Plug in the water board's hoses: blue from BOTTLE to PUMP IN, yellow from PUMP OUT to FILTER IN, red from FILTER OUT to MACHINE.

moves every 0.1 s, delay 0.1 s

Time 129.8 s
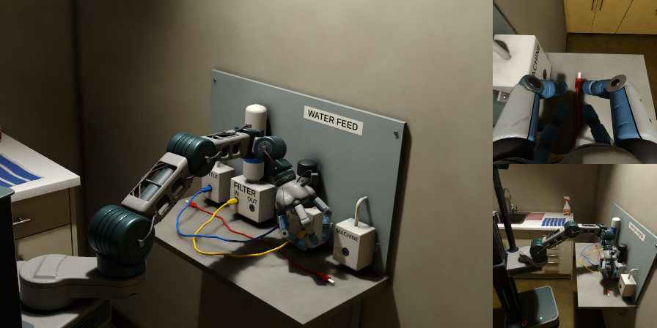C520 R550690628545577454412546490039t500471657i529500657m500529657r471500657e471634624

hold
hold
R506512493500502501500
R512524484500504501500
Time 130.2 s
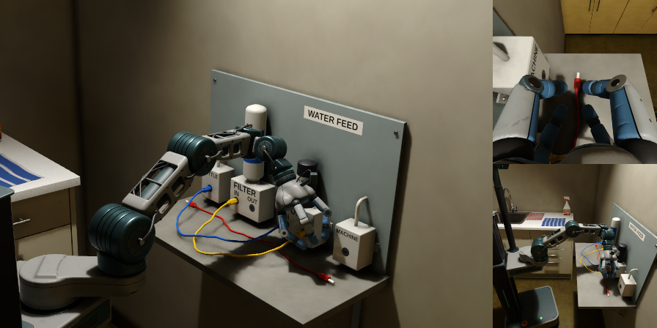C520 R551691627544576453411546491039t500471657i529500657m500529657r471500657e472635626

R516533480500505500500
R514533483500504500500
R509528489
R504521493501501500500
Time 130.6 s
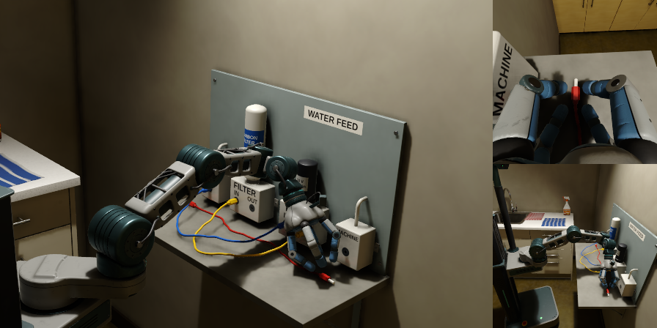C520 R556705620541576450411545497039t500471657i529500657m500529657r471500657e478643623

R501511497
hold
Rm500502501r498500501
Rm500503501
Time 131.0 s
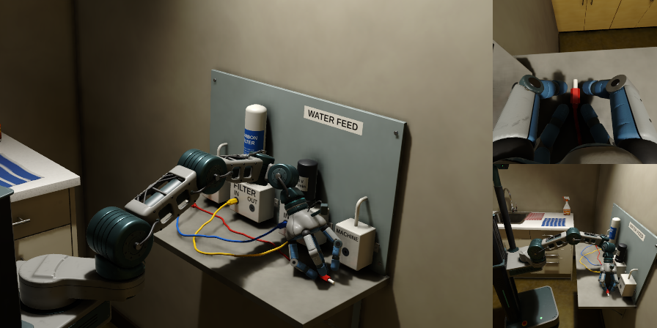C520 R557707619541577451411546497036t500471657i529500657m500526656r473500656e478644621

Rt500506500i494500500m500497501r503500501
R500503500t500505498i495500498m500497499r503500499
R499503501t500517492i474500488m500477489r523500489
Rt500530482i457500470m500459471r541500471
R499501501t500535475i451500455m500452456r548500456
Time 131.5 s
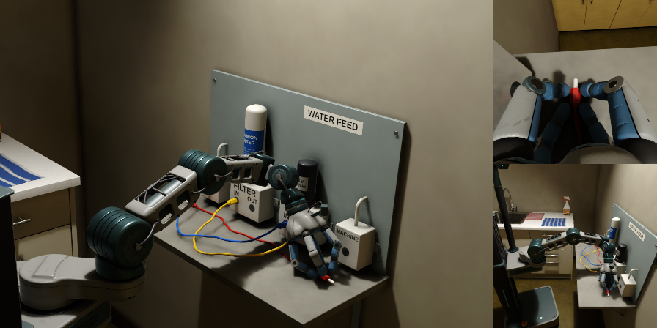C520 R557708619540577451411545497012t500483653i514500652m500514652r486500652e478644621

R499501501t500524482i465500467m500459461r540500462
R499501502t500523483i467500470
R499501502i468500470r540500461
hold
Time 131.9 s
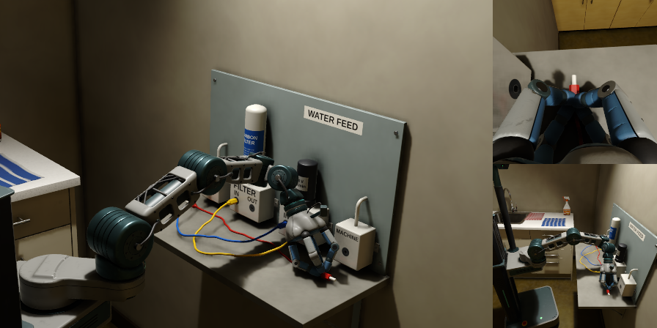C520 R556708620541577451411545497002t500490649i505500647m500511651r488500651e478645622

R499500500t500524482i467500469m500459460r541500460
R499500500
hold
Ri467500468m500459459r541500459
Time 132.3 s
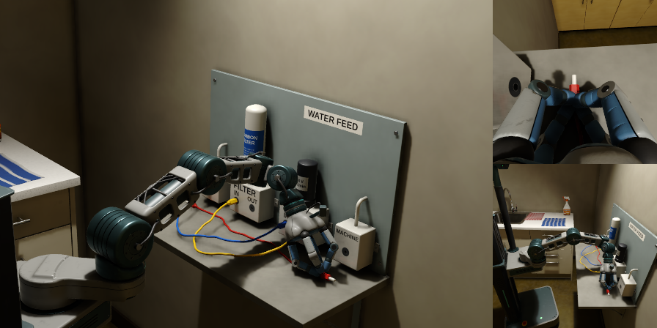C520 R556709620541577451411545497002t500490650i505500648m500511652r488500652e477645622

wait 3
R500489500500495500500t500523484i468500471m500460462r540500462
R500477498500489500500t500521486i471500474m500463466r538500466
R502471490500482500500t500524482i467500469m500459460r541500460
R505473484501477501500t500525480i466500467m500458458r542500458
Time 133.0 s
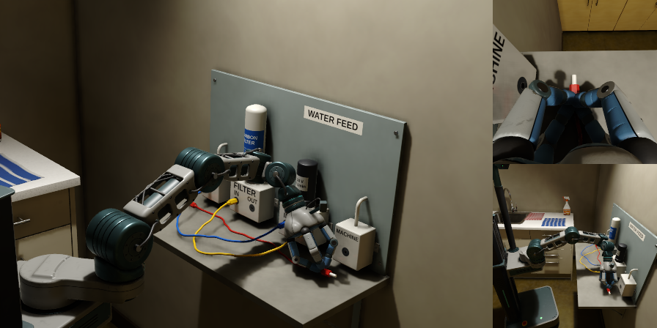C520 R556704620544577454411545490002t500490650i505500648m500511652r489500652e475641618

R507481477501474501500
R508488474501473501500
R509493472501473502500
R509494471502473503500
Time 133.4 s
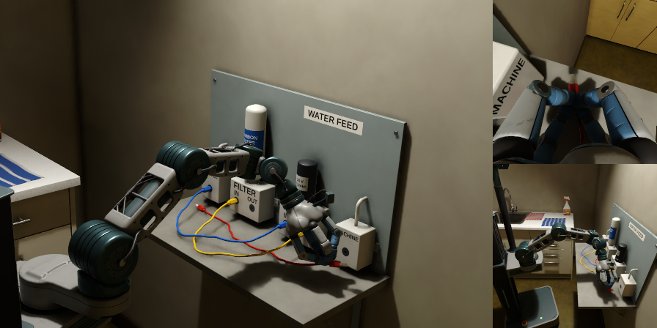C520 R560695610558578475422544456002t500490650i505500648m500511652r489500653e466629589

R509495471502472503500
R510495471501472502500
R510495471501472502500
R511495470501473503500
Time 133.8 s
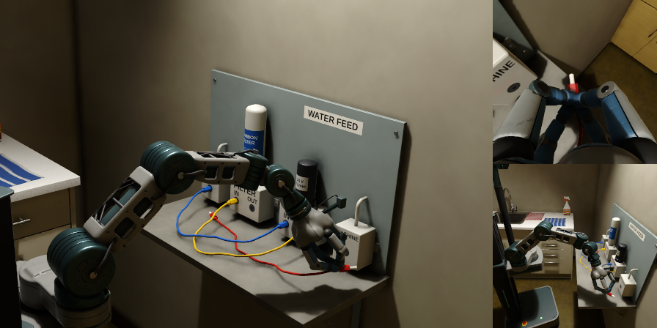C520 R563693600560580496440542432002t500490650i505500648m500511652r489500653e462624573

R511495469501473503500
R511495471501472502500
R511495472500473502500
R510495473500474502500e521517469
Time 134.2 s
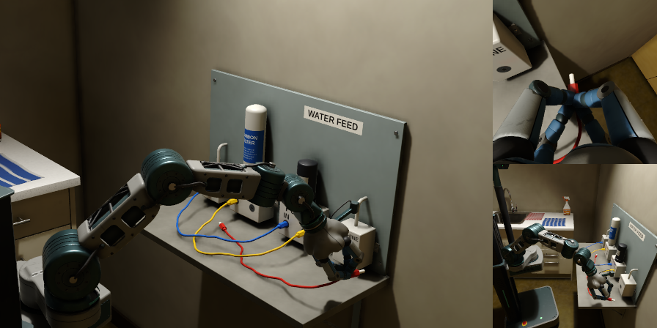C520 R568691589554582520470540413002t500490650i505500648m500511652r489500653e464624557

R506496484500477501500
R499498496500481501500
R490500519500487501500
R483502537500492501500
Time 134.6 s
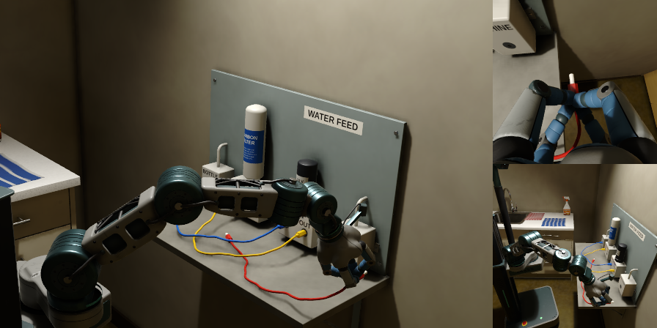C520 R569689583543583535500539408002t500490650i505500648m500511652r489500653e472629548

R478502550r541500457
R478503553e485493523
R484506551500500500500e491497524
R491509545e499503523
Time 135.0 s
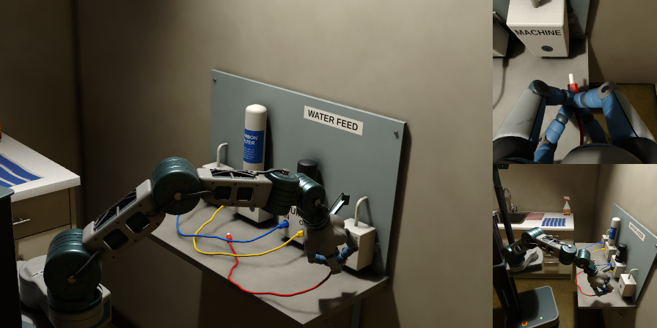C520 R561690602540583538506539408002t500490650i505500648m500511652r489500653e468626555

R501511535
R507511521
R507506509
hold
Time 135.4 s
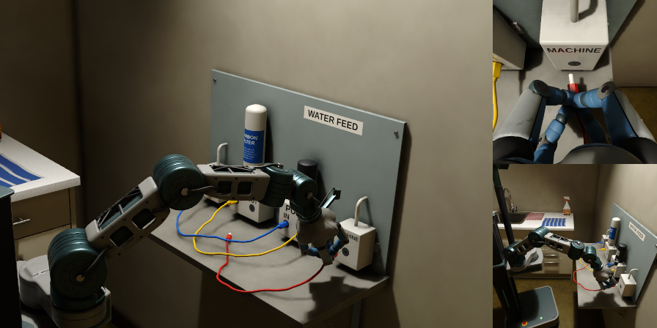C520 R560695617540583538506539408002t500490650i505500648m500511652r489500653e470628563

hold
hold
hold
hold
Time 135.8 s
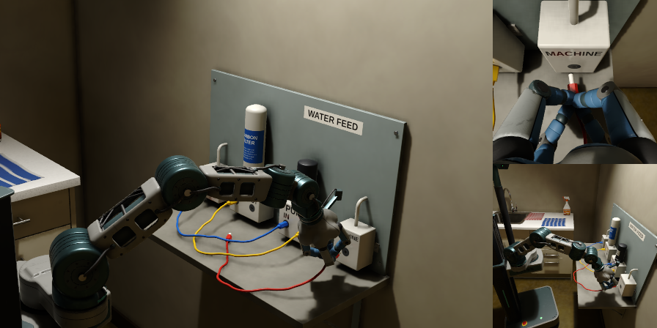C520 R561695618540583538506539408002t500490650i505500648m500511652r489500653e470629564

R501499502499504501500
R502500503498509502500
R502500505498512502500m500458457
R501500504498511502500
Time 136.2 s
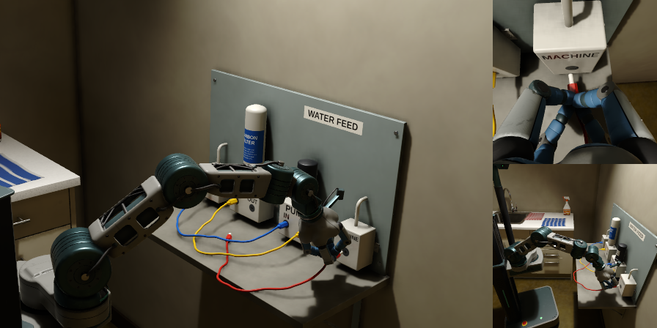C520 R561695618542585534497538408002t500490650i505500648m500511652r489500653e470628566

R502500503498507502500
R504500504
R504500503
R503500503
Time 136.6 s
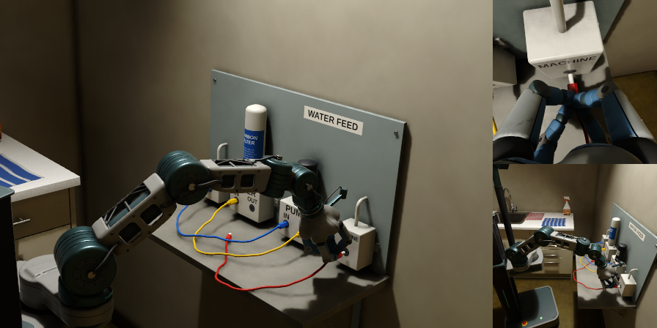C520 R563695620542586528489536407002t500490650i505500648m500511652r489500653e471628570

R503500503
R503500503
hold
hold
